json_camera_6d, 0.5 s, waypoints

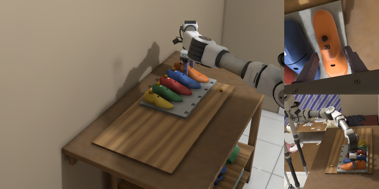R 231 -122 1782, 4 84 54, 51 -48 71, 57. Base. Camera 928, -4 -84 -54
{"arm": {"position": [0.231, -0.122, 1.782], "rotation": [-0.856, -0.247, 0.454, 0.515, -0.477, 0.712], "gripper": 0.057}, "base": [0.000, 0.000, 0.000]}

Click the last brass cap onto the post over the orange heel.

{"arm": {"position": [0.236, -0.158, 1.753], "rotation": [-0.857, -0.254, 0.449, 0.514, -0.481, 0.710], "gripper": 0.026}, "base": [0.000, 0.000, 0.000]}
